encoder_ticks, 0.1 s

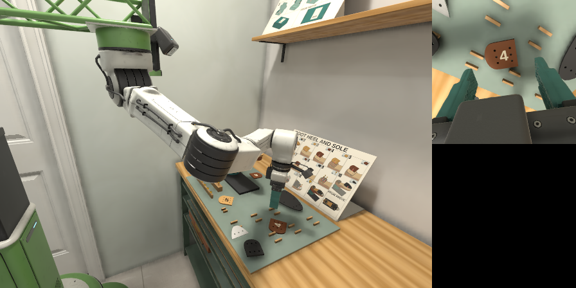R joints 76 73 -103 108 71 -84 -94, 768 -229 927, -2 0 -100, 77 64 -1, 80. Torso joints 516. Base. Camera 287 -680 1365, 42 84 -35, 90 -44 2
2917,2882,877,3281,2853,1087,973,80,516,0,0,2048

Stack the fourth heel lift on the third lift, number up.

2932,2848,853,3237,2811,1124,970,80,516,0,0,2048
